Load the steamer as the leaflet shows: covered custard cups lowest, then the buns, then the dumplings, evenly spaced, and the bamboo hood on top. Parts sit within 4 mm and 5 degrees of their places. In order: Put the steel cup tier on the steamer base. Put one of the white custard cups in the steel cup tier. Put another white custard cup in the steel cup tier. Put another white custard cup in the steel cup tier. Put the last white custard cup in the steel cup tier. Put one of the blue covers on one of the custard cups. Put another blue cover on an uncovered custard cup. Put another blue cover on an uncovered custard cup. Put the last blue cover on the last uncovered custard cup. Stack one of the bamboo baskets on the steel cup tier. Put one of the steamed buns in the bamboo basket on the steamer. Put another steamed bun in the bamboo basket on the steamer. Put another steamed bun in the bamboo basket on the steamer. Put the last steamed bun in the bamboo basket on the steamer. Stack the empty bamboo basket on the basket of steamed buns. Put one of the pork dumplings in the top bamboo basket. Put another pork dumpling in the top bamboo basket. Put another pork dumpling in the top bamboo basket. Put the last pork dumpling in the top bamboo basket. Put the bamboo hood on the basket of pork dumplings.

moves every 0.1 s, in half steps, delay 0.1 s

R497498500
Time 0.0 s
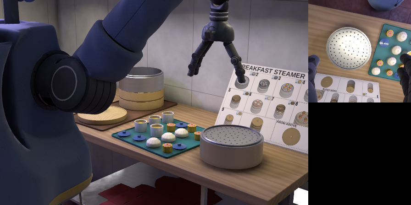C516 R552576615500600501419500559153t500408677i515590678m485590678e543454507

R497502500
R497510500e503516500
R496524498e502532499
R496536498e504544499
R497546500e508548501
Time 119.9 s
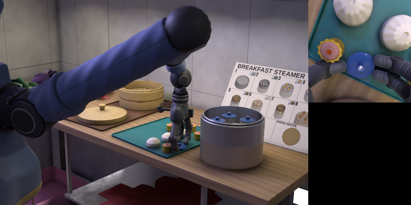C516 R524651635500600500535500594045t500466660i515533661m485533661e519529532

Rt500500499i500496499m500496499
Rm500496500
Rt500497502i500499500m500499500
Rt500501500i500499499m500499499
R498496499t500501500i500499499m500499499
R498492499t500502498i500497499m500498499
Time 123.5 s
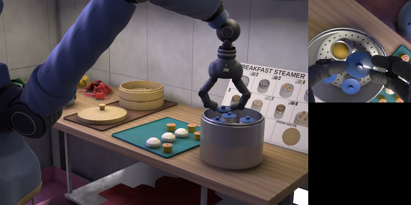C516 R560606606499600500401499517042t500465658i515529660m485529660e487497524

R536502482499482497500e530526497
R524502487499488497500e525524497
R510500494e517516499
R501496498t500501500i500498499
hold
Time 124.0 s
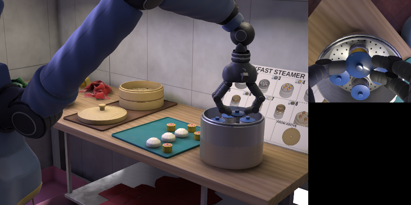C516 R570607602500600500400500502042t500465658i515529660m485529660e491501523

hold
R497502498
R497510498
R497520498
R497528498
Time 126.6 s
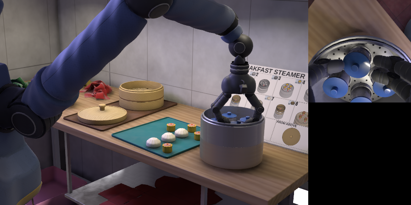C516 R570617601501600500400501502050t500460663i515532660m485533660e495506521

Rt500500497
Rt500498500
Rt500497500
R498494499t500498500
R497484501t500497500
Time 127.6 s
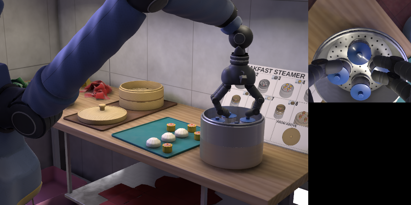C516 R569610605500600500400500502052t500458661i515532660m485533660e493502525

R496468537
R498480522
R497488510
hold
hold
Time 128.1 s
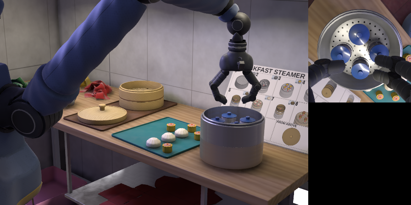C516 R569601615500600499400500502050t500463661i515536662m485536662e493498533

hold
Rt500497502i500503502m500503502
Rt500486512i500514511m500514511
Rt500468517i500534517m500534517
Rt500456514i500544514m500544514
Rt500464506i500539505m500539505
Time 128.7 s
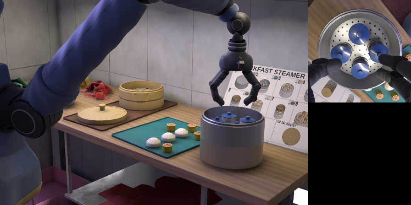C516 R569601615500600500400500502079t500449672i515550673m485550673e493498533

Ri500522500
Rt500488498i500510498m500510498
hold
Rt500495499i500502500
hold
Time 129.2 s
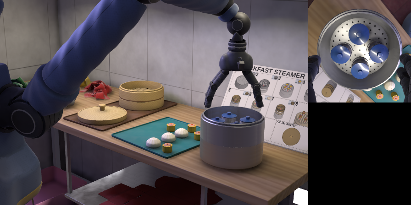C516 R569601615500600500400500502153t500410677i515589678m485589678e493498533

R496490500t500505500i500494500m500495500
R493478503i500494500
R485464517m500495500
R471454536503500499500t500504500i500497500m500497500
R458454559505500499500t500502501m500498501
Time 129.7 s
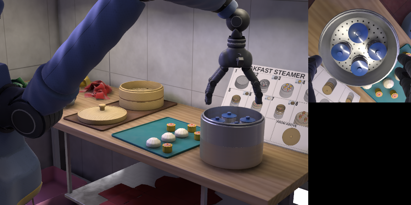C516 R568597616500600500400500502149t500413677i515585678m485585678e492496534

R449464574505500499500t500501500i500498500m500499500
R444480586505500499500t500502501i500498501m500497501
R443494592505500499500t500507502i500494502m500494502
R445506593507498500500t500501500i500499500m500499500
R446512591t500504501i500496501m500497501
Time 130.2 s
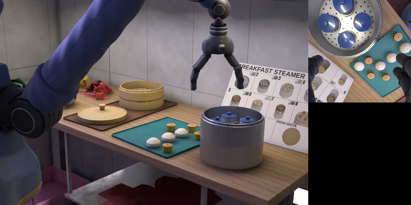C516 R555590637502600504400502502142t500417678i515581679m485581679e492494540

R447518592506500501500t500498499i500502499m500502499e530512539
R448520595508500502500t500497499i500503499m500503499
R449520593508500502500t500497498
R451520594509500501500m500502499e557542541
R453518595509500501500e559546542
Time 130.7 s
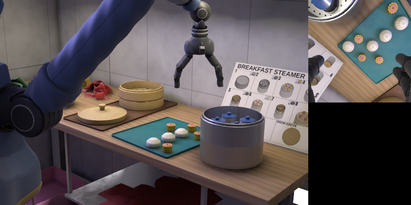C516 R541595663501600508400501502143t500417677i515581679m485582679e498495552

R454520593508500502500
R451516594509500501500
R450514596509500501500
R451514594509500501500
R451516594509498501500
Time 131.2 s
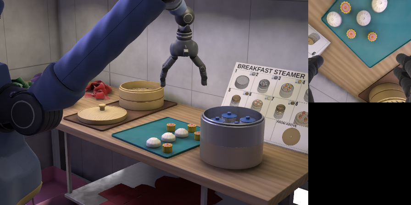C516 R528600689501599514400501502144t500416676i515582678m485582678e506500568

R451518594511498502500e529528561
R453516595511500502500e537540564
R454518593509500501500e525530568
R451516594509500501500e522532572
R448514595509500501500e524538573
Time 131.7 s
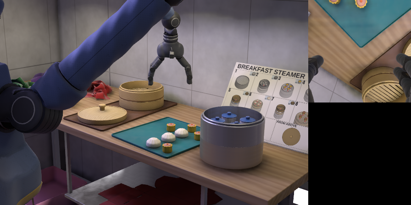C516 R517605713501598519400500502144t500416676i515582678m485582678e509504588

R451518594509500501500e516534575
R451518594510500499500e516538579
R449518593509500501500e513540580
R451518594509500501500e512546582
R449518593507498500500e501540584
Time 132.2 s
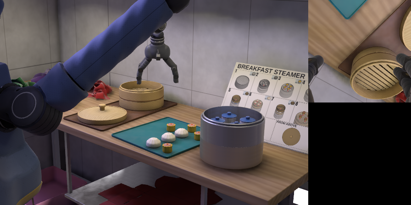C516 R502611742501597526400500503144t500416676i515582678m485582678e512511610

R449518593507500500500e491530585
R449516593507500500500e494540585
R453514583e492540579
R460514571504500500500
R465508554e486520550
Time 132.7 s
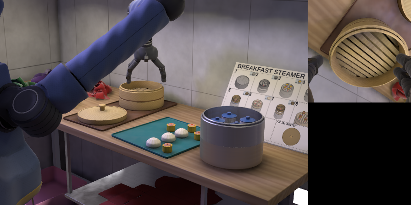C516 R489616767500596529400500502144t500416676i515582678m485582678e509520634

R476504537504500500500e500530535
R486502520e508530521
R495500509e507518511
Re504510505
R497496498
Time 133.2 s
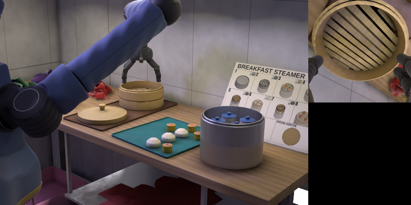C516 R484618776500595532400499502144t500416676i515582678m485582678e507524642

hold
hold
R498502496
R498510496
R498524496
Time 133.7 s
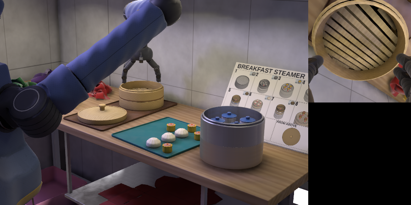C516 R484618776500595532400499502144t500416676i515582678m485582678e507525642

R497534498
R498538499
R498534499
R498524499
R497514498
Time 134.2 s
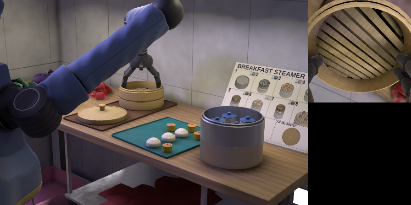C516 R484627776500595532400499502144t500416676i515582678m485582678e509528643

hold
hold
hold
R498498499t500492500i500508500m500508500
hold
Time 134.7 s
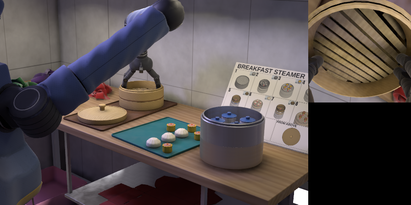C516 R484630776500595532400499502144t500416676i515582678m485583678e510529643

hold
Rt500495499i500504499
Rt500494498i500505498m500503499
Rt500493498i500506498m500504499
Rt500492497i500507497m500505498
R500498500t500491496
Ri500508497
R498498499t500490495i500509496m500506497
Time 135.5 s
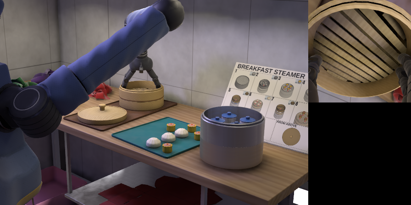C516 R484630776500595532400499502152t500413679i515587680m485588679e510529643

R497496498t500489495i500510496m500507497
R497494498t500488495
R498488499t500487494i500511495m500508497
R498480499t500486494i500512495e502502501
R498468496t500486493i500513494m500509496e501498498
R501456491t500485493i500514494m500510496e501492491
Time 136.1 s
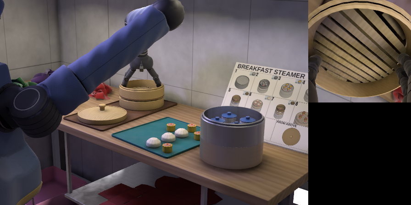C516 R485628776500595532400499502153t500412678i515586680m485587679e510529643

R511446474t500484492
R524440449i500516493m500511495
R534444427t500483491m500512495
R541452415t500482491i500517492
R543462412498502499500i500517492m500512495e537502418
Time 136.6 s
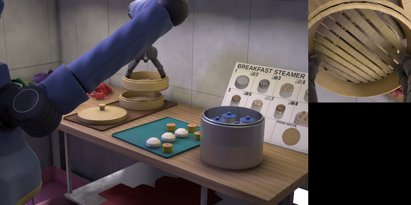C516 R490615766500595532400499502153t500412678i515587680m485588679e513524631

R544468410i500518492m500513494
R545476408498502499500
R545478406i500519491m500514494
R546480404i500520490m500514493
R546482404497502501500e534528411
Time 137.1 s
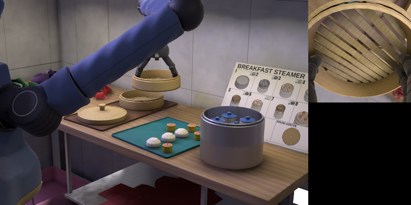C516 R504607738501595533400500503153t500413678i515587680m485588679e522524605

R547486405497504501500i500521490m500515493e533536413
R547486405i500521489
R547484405498502499500t500481491i500521489m500515493
R545482406498502499500i500521489
R546484407498504499500m500515493e520544419
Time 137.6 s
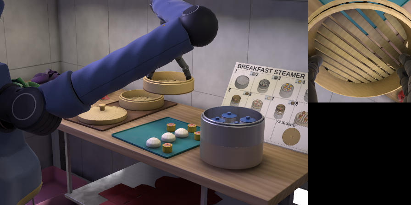C516 R517604712501594533400500506153t500414679i515588679m485590678e530532580

R546486407i500522489e521552422
R543488412e516550430
R537488427497502501500e509536442
R531488437t500479490e499516448
R529488440498502499500t500478490i500522488e491502445
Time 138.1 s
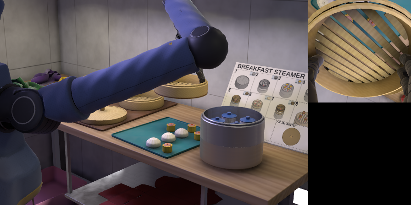C516 R528602691501594533400499507153t500415679i515590679m485591678e535545559

R528488438e487498443
R528490438498504499500e486498445
R529490440t500477489e485498447
R530492441t500476489e483498446
R529490440498502499500t500476488e482496448
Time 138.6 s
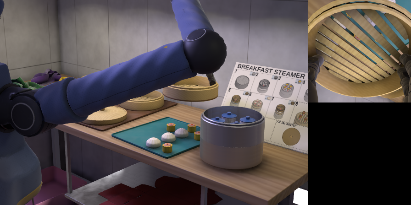C516 R537600675502595532400499509153t500415679i515590678m485591678e531545543

R527490439t500475488e481498449
R527490439t500475487e480498448
R531492437498502499500t500474486i500523488e478498447
R531492437t500474486e473490447
R531492432498502499500t500473486e462476442
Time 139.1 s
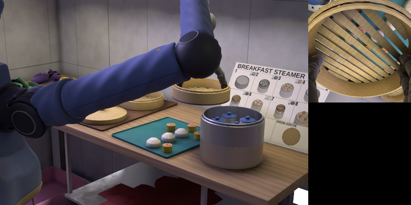C516 R547599657502595532401499510153t500415679i515589678m485590678e526544527

R533492429t500472486e450462440
R537492422498502499500e438448440
R542494413i500524487m500515493e422430439
R544494407501502498500i500525487e413424443
R545494406501504498500m500516492e430452449
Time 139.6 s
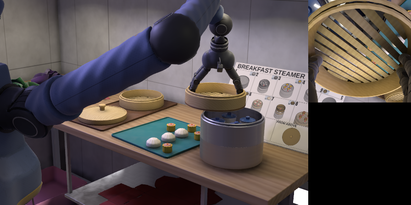C516 R558598636503595532401499511153t500414678i515588679m485589679e510532511

R543496412t500473485i500526486e459486459
R537500427t500472485i500527486m500517492
R527500444
R515496463i500528485
R508496479m500518491
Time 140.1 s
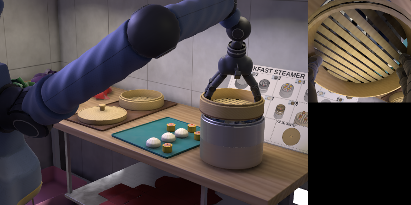C516 R568599615504595532401499513153t500413678i515588680m485589679e498526500

R502496489t500471484i500528484
R499496497i500529483m500518491
Rt500470484
Rm500519491
Ri500530483
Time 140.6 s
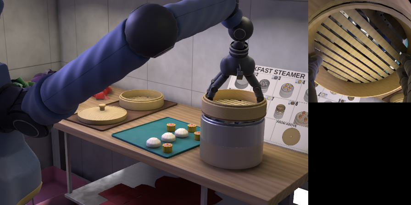C516 R569599614504595532401500513153t500413679i515588679m485589679e497525499

R496502500t500470483
R496510500t500469482i500531482m500520490
R496512500500498500500m500520489
R497510498500496500500t500467481i500531482m500520489
R498508499500492500500
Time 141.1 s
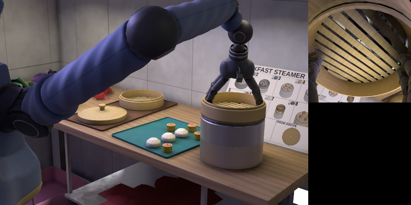C516 R569602614504595532401500512153t500414679i515589679m485589679e497527499

R497506501500488500500t500466480i500532481
R497504501500490500500m500521490
R497502498500492500500t500466479i500533480m500521489
R497502498t500465479i500534480m500522489
R497502498500498500500t500465479
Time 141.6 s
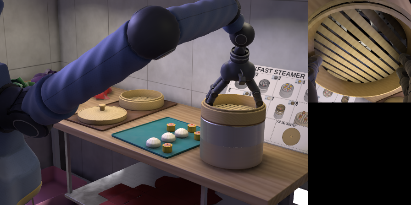C516 R569603614501595532400500504153t500413678i515588679m485589679e498527499

Rt500465479i500535480
Rm500523488
R497502501t500464478i500536479
Rm500523488
Rt500479489i500520489m500511494
Rt500502497i500496498m500493499
R497500501t500507498i500491499m500489500
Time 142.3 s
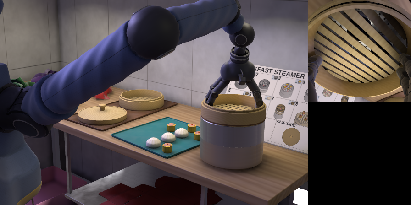C516 R569603614502595532400501503153t500413678i515588679m485589678e498527499

R497498501t500509500i500488500m500487501
R497494501t500511500i500487500m500487500
R496484500t500508500i500487500m500488500
R496474500t500506500i500488500m500488500
R491460504499498502500t500505500i500487500m500488500
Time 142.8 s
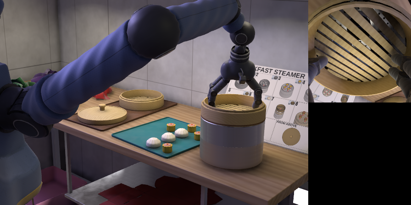C516 R569602614501595532400500503122t500426677i515570678m485570678e498526500

R483448509t500506500i500487500m500488500
R463440522497500501500t500507500i500487500m500488500
R441440532496502500500t500508500i500487500m500488500e474448524
R420456541494500499500t500509500i500487500m500488500e459436527
R405474546492500498500t500510500i500488500m500488500e469452521
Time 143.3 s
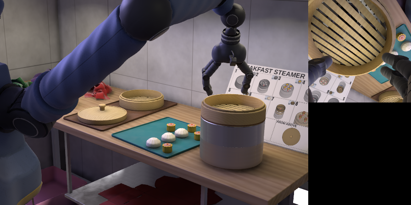C516 R559588619501596529400500503095t500435677i515551678m485553678e493517504

R401492546491500499500t500510500i500495500m500489500
R402506544491500499500t500510500i500495500m500495500
R403522542488500500500t500510500m500496500
R404534540488502500500t500512500
R410550535490502501500t500501500i500498500m500497500
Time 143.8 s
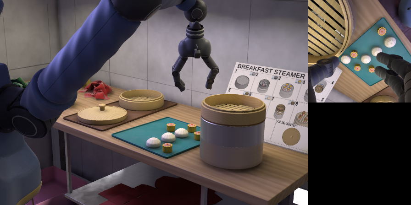C516 R533590632503598518400503504069t500450677i515542678m485542678e488507511

R416564527489500503500t500505499i500494499m500494499e540516531
R427576521488500504500t500501500i500500501m500499500e551524535
R437584516488500504500t500507500i500498500m500498500
R442590512491500504500t500502500i500502500m500503500
R445590509491500504500t500502500i500501500m500502500
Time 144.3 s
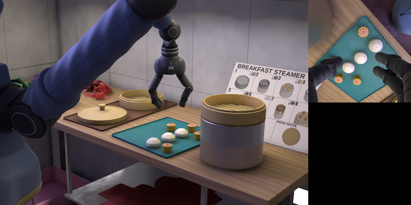C516 R513611638502600507400502505060t500457677i515539678m485538678e497508522

R452582506492500502500
R457574505493500503500
R464560502496500502500
R473548502499500502500
R480532502499500502500
